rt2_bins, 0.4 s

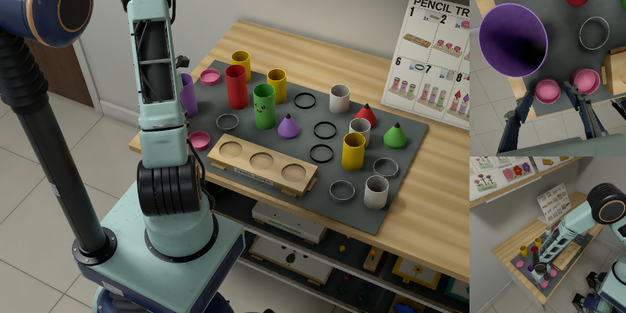R 383 293 40, 0 0 -100, 0 -100 0, 75. Base. Camera -486 -511 1189, 55 38 -74, 50 -86 -8

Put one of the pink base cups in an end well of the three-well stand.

0 128 128 127 128 128 128 153 128 128 128
